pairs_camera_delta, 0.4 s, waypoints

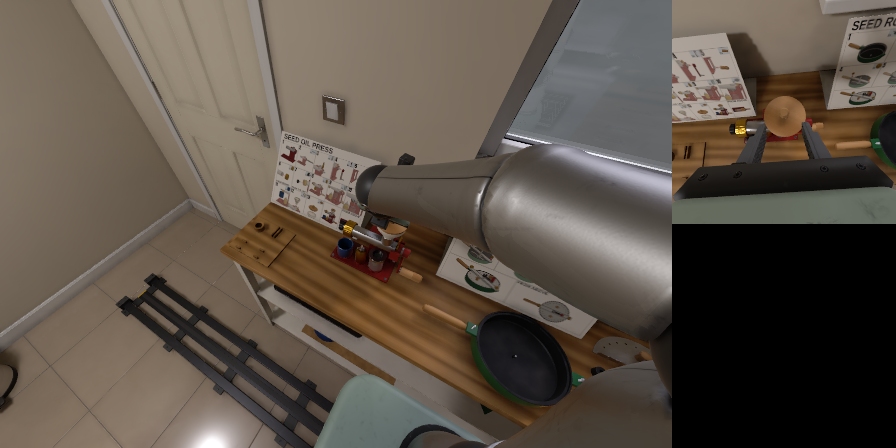R 134 -21 614, 29 16 95, 87 38 -32, 50. Base. Head 29 49. Camera 1588, 0 -66 -76

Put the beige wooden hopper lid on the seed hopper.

position x=-25 y=+9 z=-54 rotation rx=+0.1 ry=+0.0 rz=-0.1 grip=+10 | base forward=+0 left=+0 turn_left=+0.0
